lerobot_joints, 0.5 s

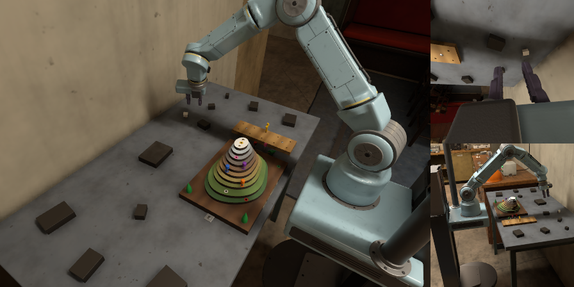R joints 12 42 21 91 -52 57 -103, 642 -29 939, 11 -22 -97, 89 45 0, 31. Torso joints 520. Base. Camera 164 674 1445, 37 -67 -64, -85 -52 5
{"j1.pos": 11.9, "j2.pos": 42.4, "j3.pos": 20.8, "j4.pos": 91.3, "j5.pos": -52.5, "j6.pos": 56.7, "j7.pos": -103.3, "grip.pos": 43, "t1.pos": 520.0, "forward.pos": 0.0, "left.pos": 0.0, "turn_left.pos": 0.0}

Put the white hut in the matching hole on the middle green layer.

{"j1.pos": 14.6, "j2.pos": 59.4, "j3.pos": 20.9, "j4.pos": 68.5, "j5.pos": -51.0, "j6.pos": 61.9, "j7.pos": -116.4, "grip.pos": 43, "t1.pos": 520.0, "forward.pos": 0.0, "left.pos": -0.1, "turn_left.pos": 0.0}
